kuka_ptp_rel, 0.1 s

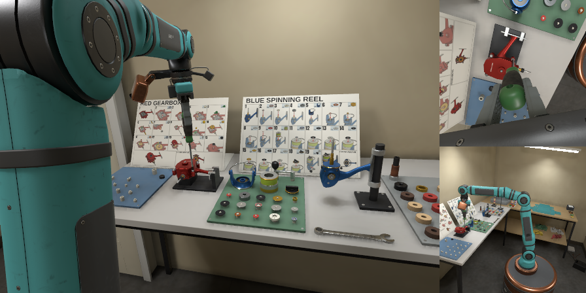R joints -13 9 85 0 86 -109, 735 152 236, 0 0 -100, -85 -52 0, 31. Base. Camera -18 -216 430, 89 31 -33, 31 -95 -7

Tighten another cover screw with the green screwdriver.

PTP_REL {A1 -0.02, A2 0.01, A3 -0.01, A4 -0.04, A5 0.04, A6 11.43}
GRIP(0.0)
